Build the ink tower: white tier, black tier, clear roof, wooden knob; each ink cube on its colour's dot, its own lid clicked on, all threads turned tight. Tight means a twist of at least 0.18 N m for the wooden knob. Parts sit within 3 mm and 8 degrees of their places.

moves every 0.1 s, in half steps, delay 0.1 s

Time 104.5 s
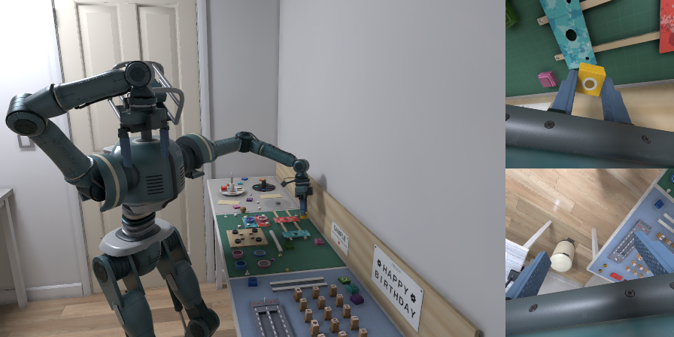C516 R433562485501600500557499582110e362533483 L558667642506597477534520592031e489593686

hold
L500500500 B499502503
B495506511
L499500502498500499500 B489512523
B483518535
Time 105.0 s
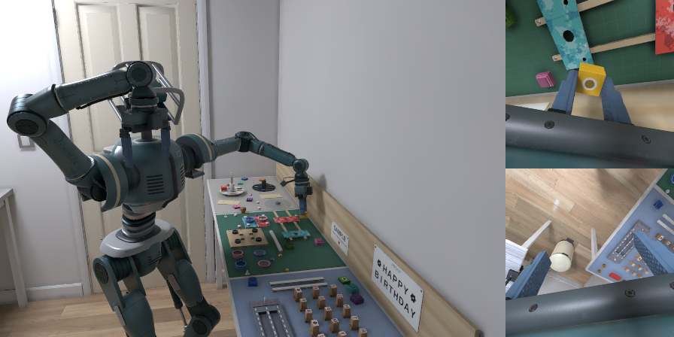C516 R435562487501600500555499584110e365533485 L557666648507597477532519593031e485593692

B479523546
B475527554
B472530560
B469532564
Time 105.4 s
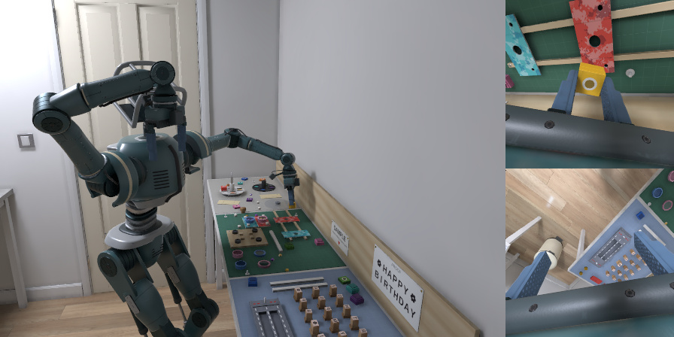C516 R444562504501600500544499590110e374533493 L546666678510597478520520596031e471592712

B469533566
L500500500 B469532565
B471530562
B474527556
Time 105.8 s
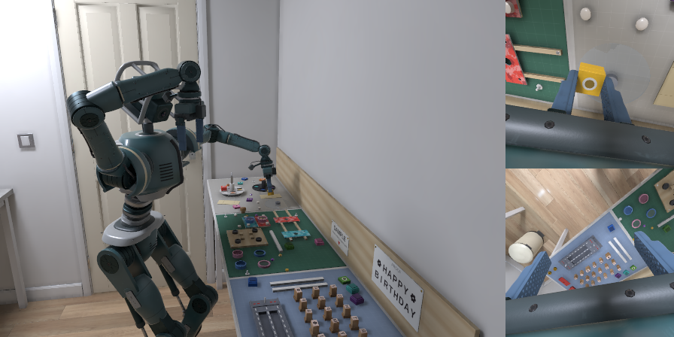C516 R456562538501600500523500597110e392533513 L517667730515597480499520598031e432593749

B478524548
B483519538
B488514527
B493508515
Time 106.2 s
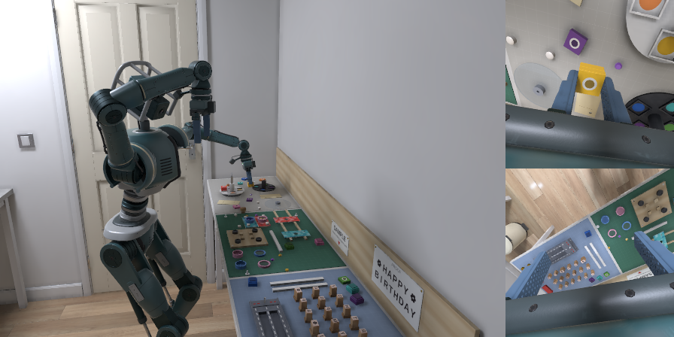C516 R459562558501600500511500599110e398533522 L495667756517597482486520597031e413593761

hold
hold
hold
hold
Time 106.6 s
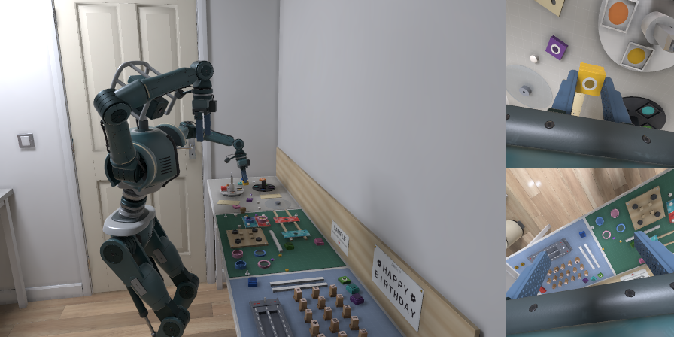C516 R460562561501600501508499600110e399533525 L490667760517597483484520597031e409593764

hold
hold
hold
L495504520506500507500
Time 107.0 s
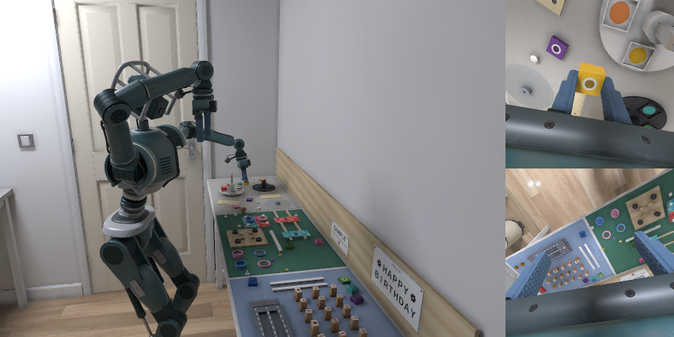C516 R460562562501600501508499600110e399533525 L490667760517597483484520597031e409593764

L487508542514500513500
L485514557518500517500
L484520559520500518500
L488528541517500517500
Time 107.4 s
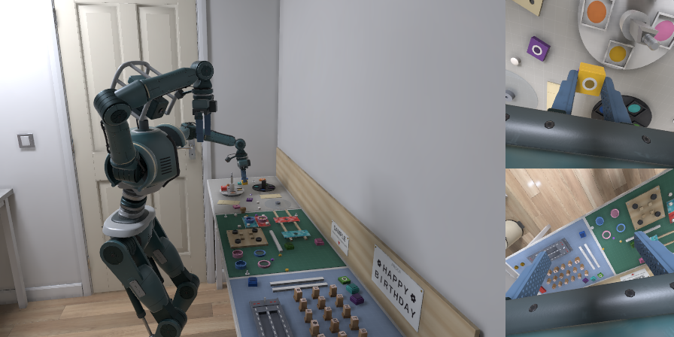C516 R460562562501600501508499600110e399533525 L488669770507599493482509598031e412596764

L492532523512498512500
L498522510
L499508502502500501500
hold
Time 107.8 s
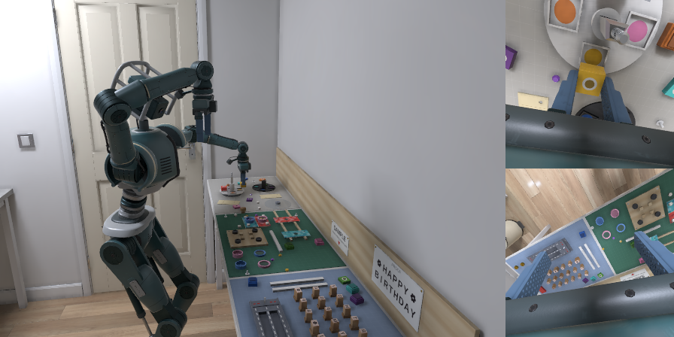C516 R460562562501600501508499600110e399533525 L486674774500600500481500598031e415598763

hold
hold
L481506498
L468512494500502500500
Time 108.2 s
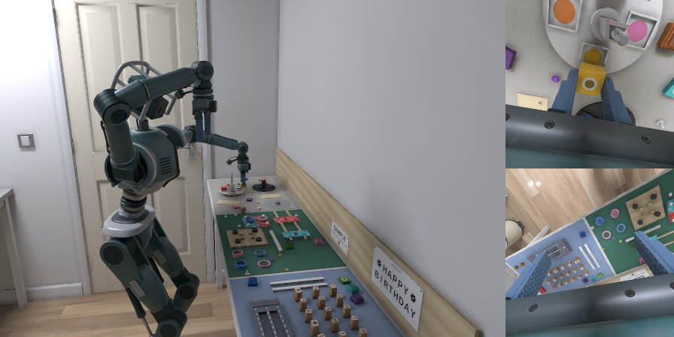C516 R460562562501600501508499600110e399533525 L486674774500600500482500598031e415598763

L476514495
L492514498
L500514500
L500512500
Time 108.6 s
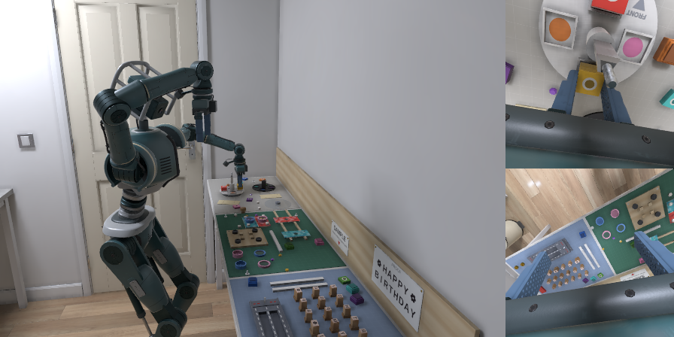C516 R460562562501600501508499600110e399533525 L482677773500600500482500598031e411596764

L500508500
hold
hold
hold
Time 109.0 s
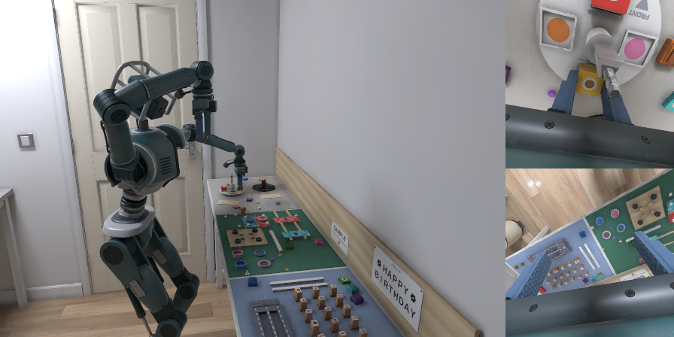C516 R460562562501600501508499600110e399533525 L482679773500600500482500598031e412596764

L500502500500500500512
hold
hold
hold
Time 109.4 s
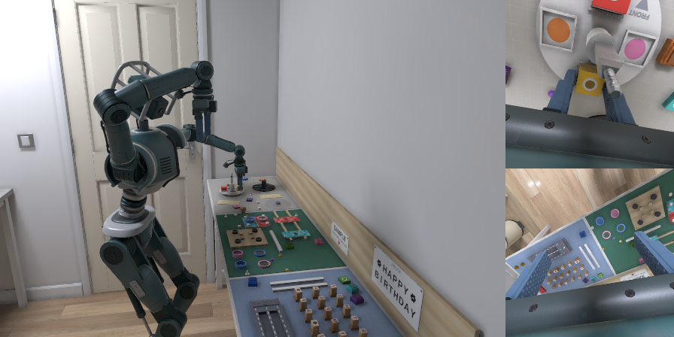C516 R460562562501600501508499600110e399533525 L482679773500600500482500598043e412596764

L501496498
L503478497
L509460495501498498500
L523466489502496496500
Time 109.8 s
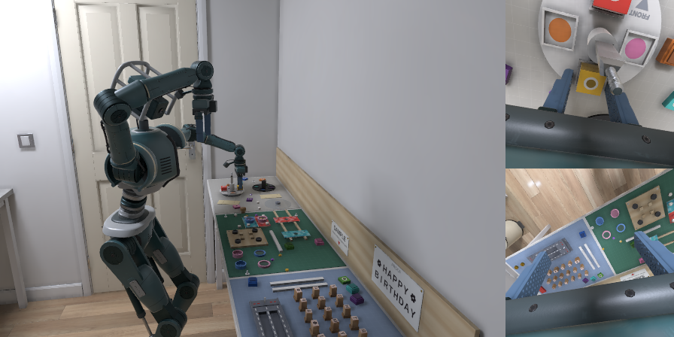C516 R460562562501600501508499600110e399533525 L482676773500600500482500598043e411595764

L534482474502494496500
L524496449500494496500
L504500425501492494500
L488500402502490492500
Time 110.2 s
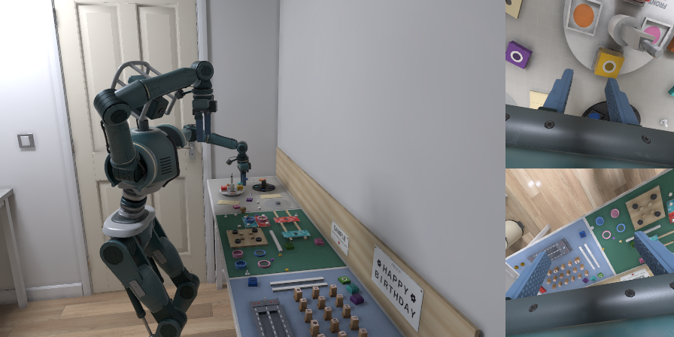C516 R460562562501600500508499600110e399533525 L487672765504600501478500598043e412596764

L483500384502488492500
L480500378502488490500
L480500378502488490500
L479500380502488492500
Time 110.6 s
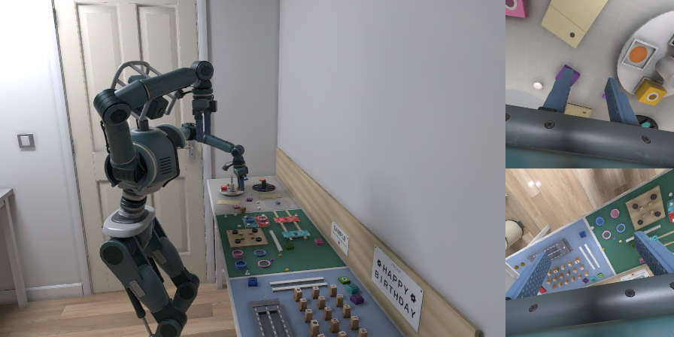C516 R460562562501600500508499600110e399533525 L483672740510599504470499595043e411595764

L479500384502488492500
L483500408501490494500
L487500437500494496500
L495502469
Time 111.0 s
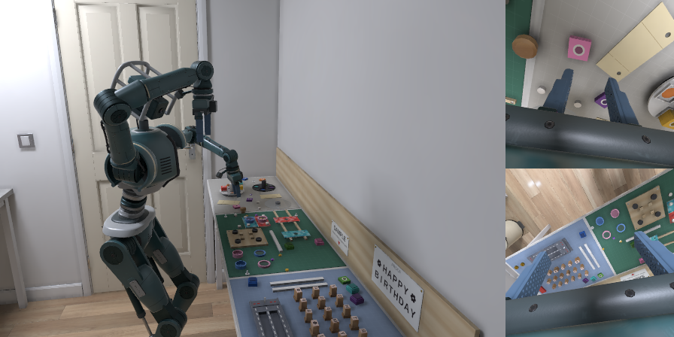C516 R460562561501600501508499600110e399533525 L479672718515599507462499593043e416601762

L498502490
hold
L500500500
L500502500
L500520500
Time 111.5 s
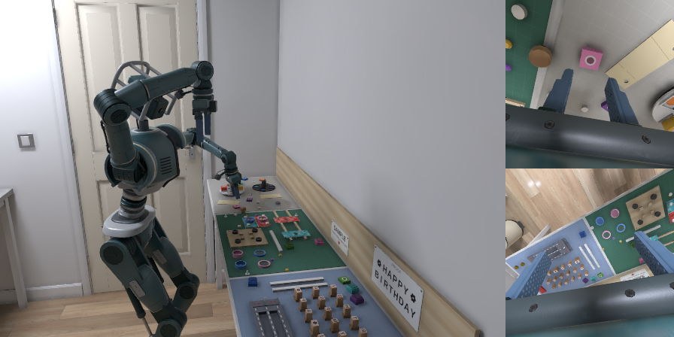C516 R460562562501600501508499600110e399533525 L479672715516598507462500593043e417601762

L500540500
L501552498
L498554499
L498544499e511508496
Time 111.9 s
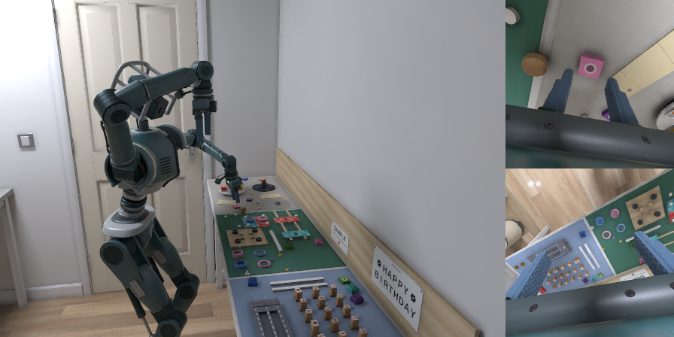C516 R460562562501600501508499600110e399533525 L479681715516599507462500593043e419605761

L500530500e507502499
L502512501e503502499
hold
L500500500
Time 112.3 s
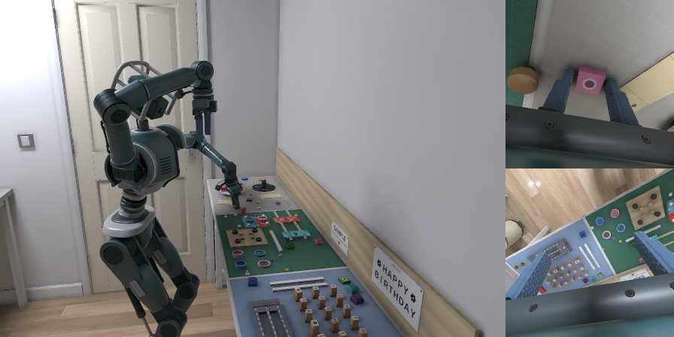C516 R460562562501600501508499600110e399533525 L479686715516598507462500593043e420606761

hold
L500500500500500500460
L500500500500500500460
L500500500500500500460
hold
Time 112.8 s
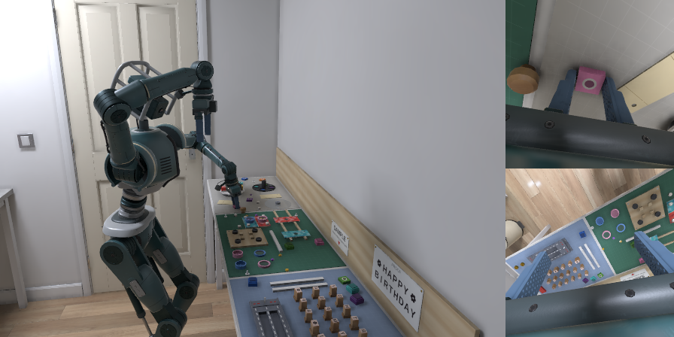C516 R460562562501600501508499600110e399533525 L479686715516598507462500593032e420606761

L500496500
L501472498
L507446494
L533434476500498500500
